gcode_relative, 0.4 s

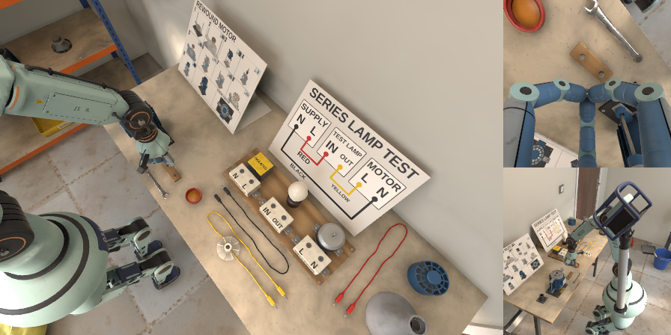R 364 0 109, 1 -1 -100, -22 98 -1, 4, tips 0 -10 133, 9 5 133, -9 5 133. Base. Camera 328 -475 865, 28 33 -90, 76 -65 0

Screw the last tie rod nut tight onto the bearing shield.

G91 G1 X9.1 Y54.3 Z54.4 A0.5 B-0.1 C38.9 S0.0
